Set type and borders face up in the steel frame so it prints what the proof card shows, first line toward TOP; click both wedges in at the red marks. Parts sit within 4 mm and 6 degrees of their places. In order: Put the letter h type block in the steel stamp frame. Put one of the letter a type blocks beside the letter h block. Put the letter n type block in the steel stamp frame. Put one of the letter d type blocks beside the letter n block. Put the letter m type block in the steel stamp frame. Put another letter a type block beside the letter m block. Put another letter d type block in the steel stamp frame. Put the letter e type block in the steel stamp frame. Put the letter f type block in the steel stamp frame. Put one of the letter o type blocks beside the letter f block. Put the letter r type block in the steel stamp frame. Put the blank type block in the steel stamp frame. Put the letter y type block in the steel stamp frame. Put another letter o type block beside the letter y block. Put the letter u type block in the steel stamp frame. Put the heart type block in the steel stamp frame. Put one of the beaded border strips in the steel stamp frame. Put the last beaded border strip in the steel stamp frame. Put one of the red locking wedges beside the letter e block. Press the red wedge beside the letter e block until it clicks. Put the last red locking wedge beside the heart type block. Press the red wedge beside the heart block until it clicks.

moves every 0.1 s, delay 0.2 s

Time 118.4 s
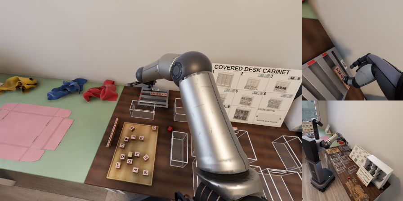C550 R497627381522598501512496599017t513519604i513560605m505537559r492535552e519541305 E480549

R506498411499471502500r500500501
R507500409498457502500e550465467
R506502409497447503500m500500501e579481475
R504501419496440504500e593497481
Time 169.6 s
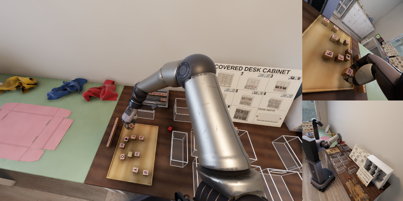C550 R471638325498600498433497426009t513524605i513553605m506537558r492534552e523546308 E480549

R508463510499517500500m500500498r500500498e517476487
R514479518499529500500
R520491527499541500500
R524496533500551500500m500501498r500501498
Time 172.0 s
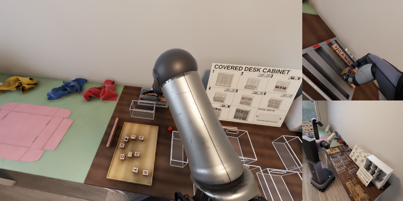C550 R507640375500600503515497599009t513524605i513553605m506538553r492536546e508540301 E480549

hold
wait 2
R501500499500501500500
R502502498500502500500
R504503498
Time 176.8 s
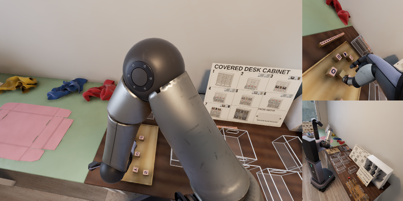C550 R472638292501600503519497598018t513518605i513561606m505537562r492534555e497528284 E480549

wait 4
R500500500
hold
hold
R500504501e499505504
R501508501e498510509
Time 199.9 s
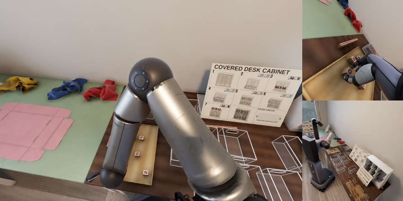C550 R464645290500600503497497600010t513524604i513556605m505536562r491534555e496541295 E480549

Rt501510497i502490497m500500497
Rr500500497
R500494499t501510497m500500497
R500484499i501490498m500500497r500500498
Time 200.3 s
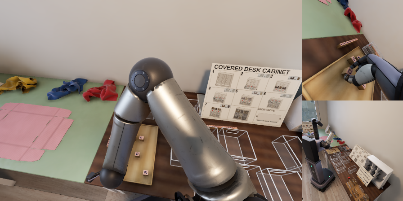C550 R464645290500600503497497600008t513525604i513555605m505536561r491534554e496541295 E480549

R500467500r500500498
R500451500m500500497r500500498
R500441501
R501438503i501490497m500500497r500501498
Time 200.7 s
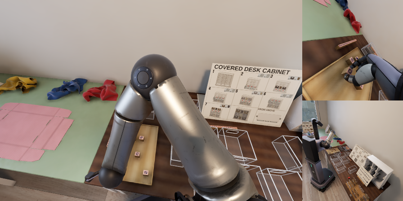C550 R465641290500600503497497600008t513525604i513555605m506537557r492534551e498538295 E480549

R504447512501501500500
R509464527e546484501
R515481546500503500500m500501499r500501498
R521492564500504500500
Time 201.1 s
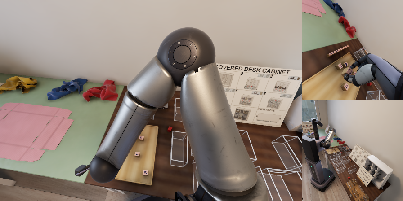C550 R465623292500600503497497600008t513525604i513555605m506537554r491535549e511526292 E480549

R525497576500505500500
R527499582501505500500
R528499583501505500500
R528499584501505500500
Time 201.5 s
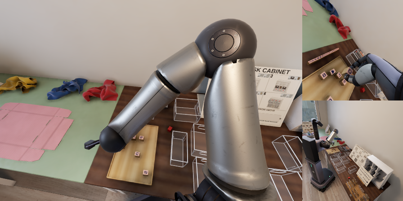C550 R470618309500600503501497600008t513525604i513555605m506537553r491536547e526525295 E480549

R528499585501505500500
R528500585501505500500
R528500585501505500500
R528499584501505500500
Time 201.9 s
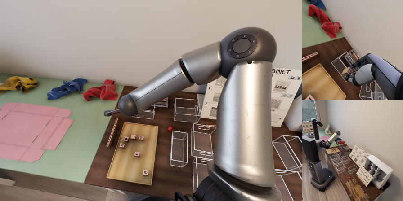C550 R479618335500600503506497600008t513525604i513555605m506537553r491536547e538530298 E480549

R526501579501504500500
R523503570501504500500
R517513554501503500500
R510526535
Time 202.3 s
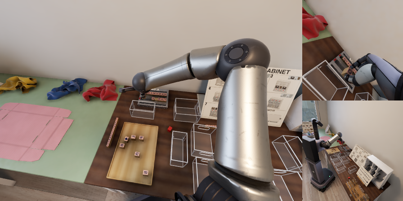C550 R488618362500600503512497599008t513525604i513555605m506537553r491536547e541536302 E480549

R504540518
R500550507
R499549502
R499540499
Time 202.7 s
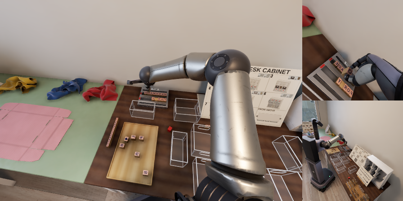C550 R493625376500600503514497599008t513525604i513555605m506537553r491536547e539544307 E480549

R499526499
R499514498
Rt502509498r500501500
hold
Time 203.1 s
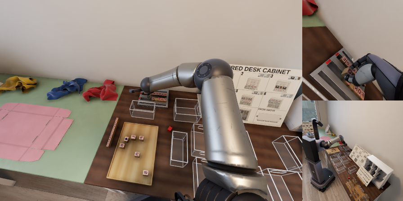C550 R493639377500600504514496599008t513525604i513555605m506537553r491536547e535551310 E480549

hold
hold
hold
hold
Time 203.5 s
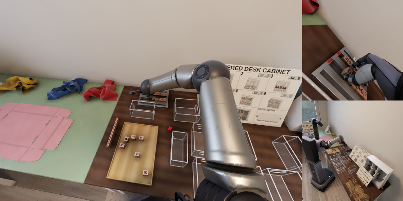C550 R493640377500600504514496599009t514525604i513554605m506537553r491537547e535552311 E480549

R499498498
hold
hold
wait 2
R501500498
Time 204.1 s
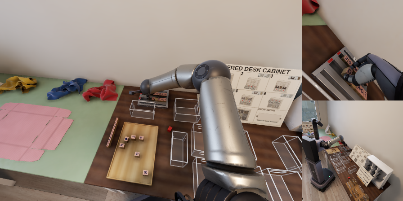C550 R493640377500600504514496599009t514525604i513554605m506537553r491537547e535552310 E480549

R503501497499499500500
R504503497
R504504497
R504505497500499499500
R504506498
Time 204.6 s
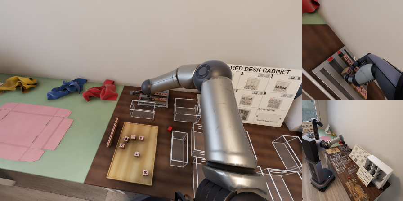C550 R494641376500600503513497599009t514525604i513554605m506537553r491537547e535552310 E480549

R503506498
R502507499
R501505499e502506502
R500503499t499509497
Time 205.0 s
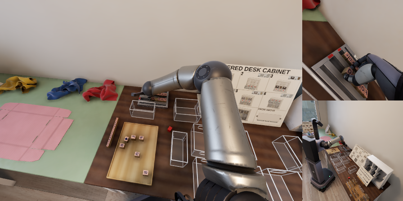C550 R495643376501600503513497599009t514525604i513555605m506537553r491537547e536553311 E480549

hold
hold
hold
Rt500507498i501493498
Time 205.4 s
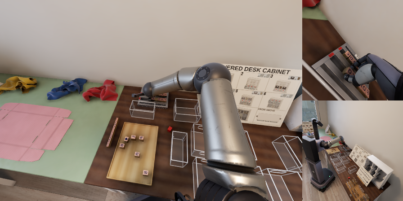C550 R496644376501600503513497599009t513525604i513555605m506537553r491537547e536554311 E480549

R499498498t500502500i500497500
R499497498t500499500i500501500
R499495499t500498500i500502500
R500488499t500497500i500503500
R500478498t500497500i500503500
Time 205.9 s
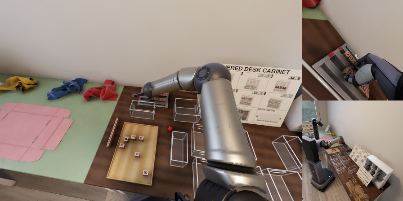C550 R495644376501600503513497599010t513524604i512556606m506537553r491537547e536554311 E480549

R499462494500502500500m500500501r500500501
R497448488500506500500t500497500m500499504r500499504
R494446472500515500500i500501500m500500505r500498505
R492453455500524500500m500500505r500498506
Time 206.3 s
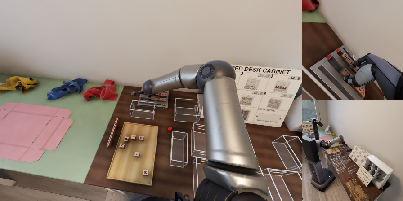C550 R496639375501600503513497599015t513521604i513559605m506537553r491537547e538551310 E480549

R489470437500534500500m500500505
R487484425500541500500m500500504r500499503
R486494417500545500500m500499503
R485498414500547499500m500500502
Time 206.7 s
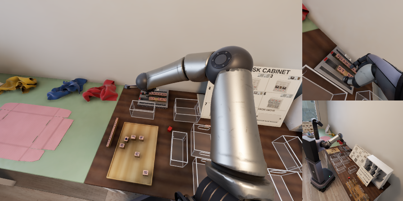C550 R493624364501600503534497594017t513519604i513560605m506537559r492534553e538539305 E480549

R485500413499548499500r500500501
R485500413499548499500
R485500413499548499500
R486500413499548499500
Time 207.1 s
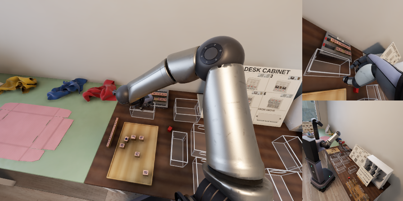C550 R489622339501600503574497567017t513519604i513560605m506536562r492534555e527534302 E480549

R486500415499547499500
R487502420499544499500
R489508434499536499500
R491517449499528500500
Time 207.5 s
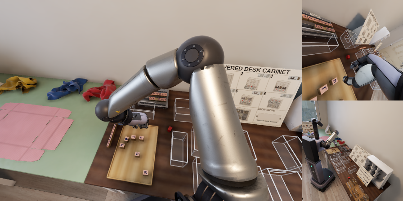C550 R484622312503600502598497521017t513519604i513560605m506537562r492534556e517533300 E480549

R494531468499517500500
R497540483499509500500
R499539493499504500500
R500531498
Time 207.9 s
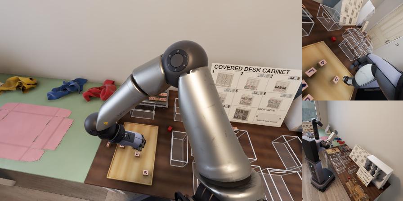C550 R481626294503600500599497487017t513519604i513560605m506537562r492534556e511536300 E480549

R499518499
hold
hold
hold
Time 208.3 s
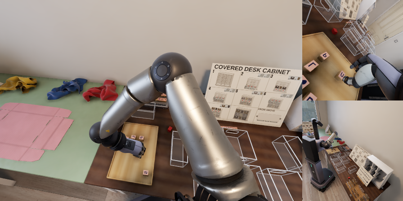C550 R481637292504600499599496484017t513519604i513560605m506537562r492534556e506542302 E480549

hold
hold
hold
R501500500
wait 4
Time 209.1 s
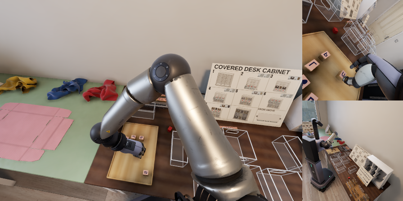C550 R481638293503600499599497484017t513519604i513560605m506537562r492534556e506543302 E480549

R498504500
R497509500
R497514500
R498517499
R499516499
R500512499
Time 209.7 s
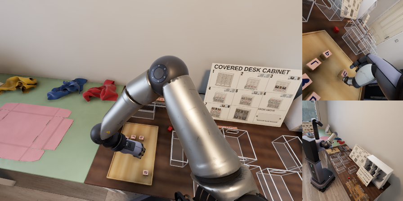C550 R481640293503600499599497484017t513519604i513560605m506537562r492534556e505545302 E480549

R500507499500499500500
hold
hold
hold
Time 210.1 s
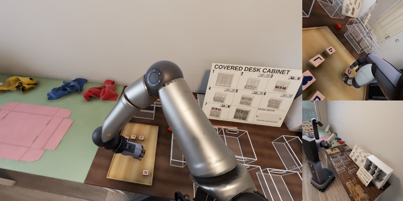C550 R480645293503600499599496484017t513519604i513560605m506537562r492534556e503548303 E480549

Rt500503500i500495500
Rt500504500
Ri500495500
Rt500503501i501494500
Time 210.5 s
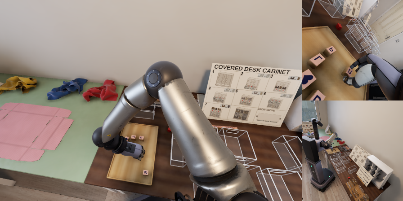C550 R480645293503600499599497485015t513520604i513558605m506537562r492534556e503548303 E480549

Rt500503500i501494500
Rt499500500i500498499
R500500500t500505498i500495498m500500499r500500499
Rt501510497i501491497m500500497r500500497
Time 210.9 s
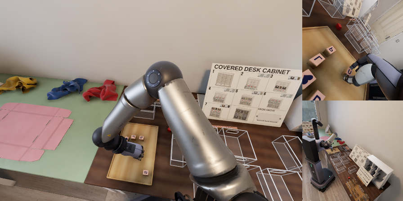C550 R480645293503600499599497485010t513522605i513554606m506537562r492534556e503548303 E480549

R500498500t501512497i501490497
R500489499m500500497
R500477499i502489497m500500497r500500498
R500460499r500500498
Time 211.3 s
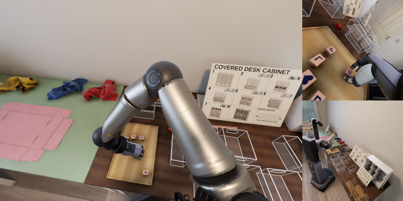C550 R480645293503600499599497485009t513523604i513553605m506537560r492534553e503548303 E480549

R500447500t501511497m500500497r500500498e519466489
R500440501
R500441505500497500500m500500497r500500498
R502454517500491499500
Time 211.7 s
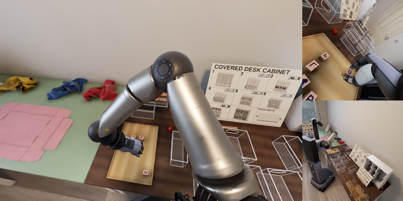C550 R480633293503600499599497484009t513523604i513553605m506537557r492534551e507541301 E480549

R503471532500482499500
R505486552500472499500m500501498r500501498
R506494568500464500500
R507498578501458500500
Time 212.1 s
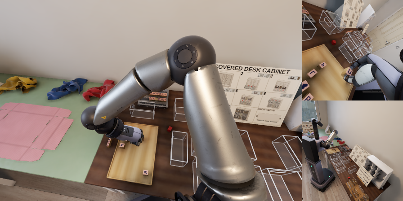C550 R481619299503600500600497496009t513523604i513553605m506537554r492534549e514532298 E480549

R508499583501455500500
R508499585501454499500t502511497r500501499
R508499586501453499500
R508499586501453500500
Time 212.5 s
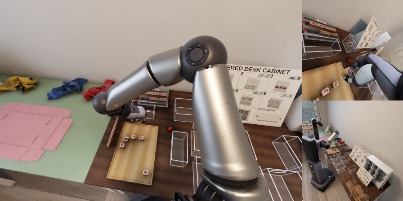C550 R483618323503600501592497539009t513523604i513553605m506538553r492535548e520533300 E480549

R509499586502453500500
R509499585502453500500
R509500583502454500500
R508503574502459500500
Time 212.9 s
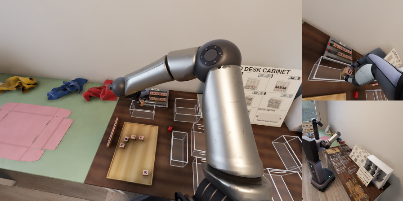C550 R486618350502600502562498579009t514523604i513553605m506538553r491536547e529536303 E480549

R507509561502466500500
R504522542502477500500
R502535524501486500500
R500547511
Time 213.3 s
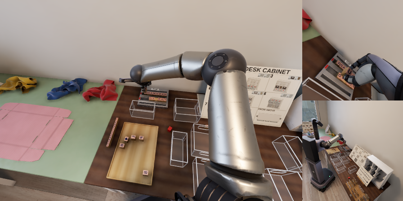C550 R488619373501600503523497597009t514523604i513553605m506538553r491536547e537543306 E480549

R499551503
R499544500
R499533499
R499518499
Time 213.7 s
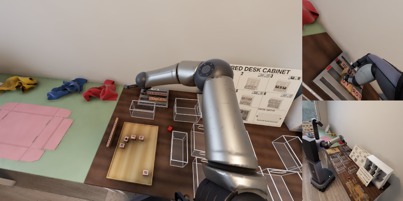C550 R489634377501600503515497599009t514523604i513553605m506538553r491536547e536551310 E480549

hold
hold
hold
hold
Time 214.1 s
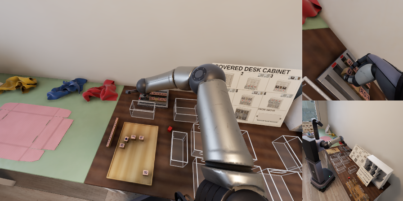C550 R489640377501600503515497599009t514523604i513553605m506538553r491536547e534555311 E480549

R500500498
R502502498
R503503498
R504504498
R504505498
R504505498
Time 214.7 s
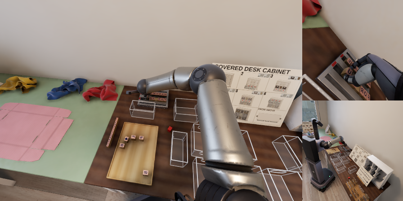C550 R490641377501600503515497599009t514523604i513553605m506538553r491536547e534556312 E480549

R504505498
R503506498
R502506498
hold
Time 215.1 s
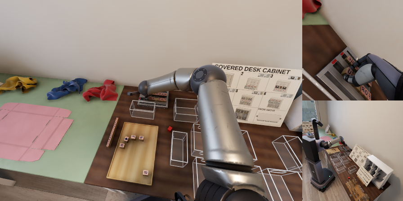C550 R491643377501600503515497599009t514523604i513553605m506538553r491536547e535556312 E480549

R500502499
hold
hold
R499499499
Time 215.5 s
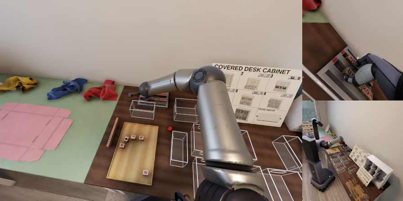C550 R491644377501600503515497599009t514523604i513553605m506538553r491536547e535557312 E480549

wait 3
R499499499
hold
hold
R498499498e492494499
Re482487497
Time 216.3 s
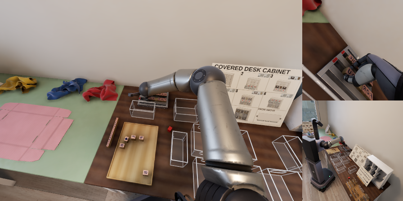C550 R491645377501600503515497599009t514523604i513553605m506538553r491536547e534557312 E480549

Re471480494
Re464479492
Re460480490
R500499499e457483488
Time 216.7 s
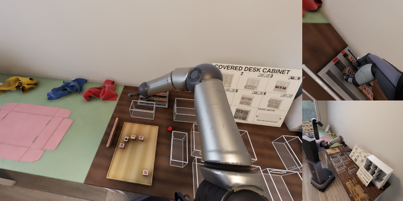C550 R491645377501600503515497599009t513524604i513553605m506538553r491536547e530554311 E480549

Re456486486
Re455491485
Rt501508498i501491497e458495485
Rt500503499i500496499
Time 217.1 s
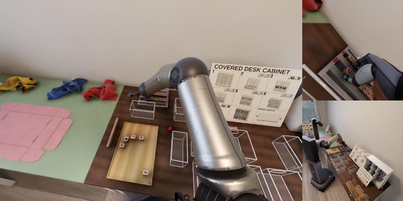C550 R491645377500600503515497599009t513524604i513554606m506538553r491536547e517548308 E480549

R499498499t500499500i500501500
R500497499t500498500i500502500
R500496499t500497500i500503500
R500489499t500496500i500504500
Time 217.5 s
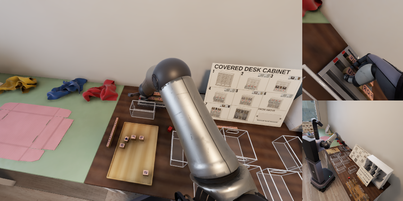C550 R491644377500600503515497599010t513523604i513555606m506538553r491536547e508547304 E480549

R499480499t500496500e505487496
R499464498500498500500t500498500i500503500m500499504r500499504
R498451495500494500500m500500505r500498505
R496446486500484500500r500498506
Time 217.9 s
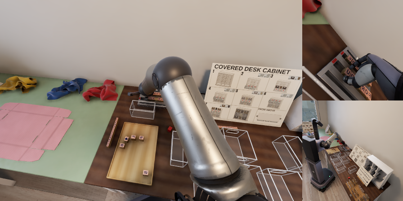C550 R491642377501600503515497599016t513520604i513559606m506538553r491536547e508545304 E480549

R492451478500473500500m499500505r500499505
R488465468501460500500m499499504e524464480
R485481461500451500500m500499504r500500502e530474486
R484492456500445500500m500500502r500500501
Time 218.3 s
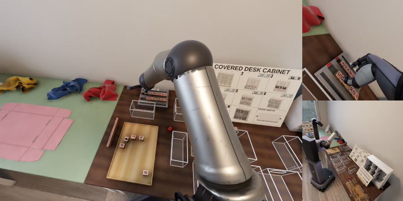C550 R490627374500600504502496600017t513519604i513560606m506538558r492534553e515533299 E480549

R484498453499442500500r500500501
R484500452499440500500m500500501
R483501451499439500500
R482501451499439500500
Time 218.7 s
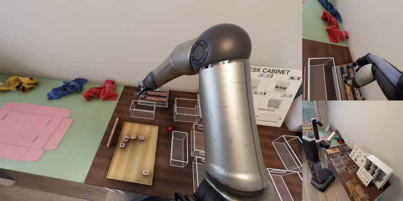C550 R485622362498600504448496585017t513519604i513561606m505537562r492534555e526527296 E480549

R482501451499439500500
R483500452500439500500
R483500453500439500500
R483500453500439499500
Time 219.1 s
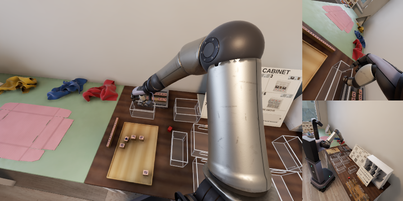C550 R479622347497600502406496535017t513519604i513561606m505536562r492534555e528526296 E480549

R482501453499439499500e477509505
R482501453499439499500e471509503
R482500453499439499500e468510502
R483500455499441500500e468509499
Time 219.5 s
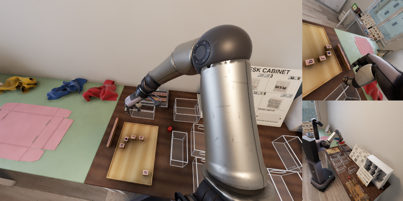C550 R474622332496600500405497469017t513519604i513561606m505536562r492534555e525528297 E480549

R484501457499444500500
R487507464500454500500
R489516472500465500500
R493528482500478500500
